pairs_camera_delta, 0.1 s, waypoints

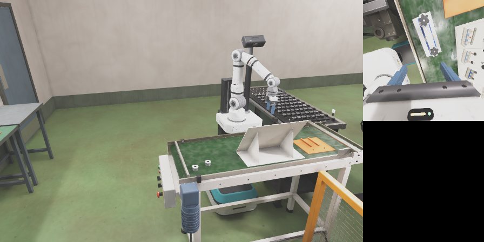R 693 -84 1887, 3 91 40, 1 40 -92, 88. Base. Camera 932, -3 -91 -41

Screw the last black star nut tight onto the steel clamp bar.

done
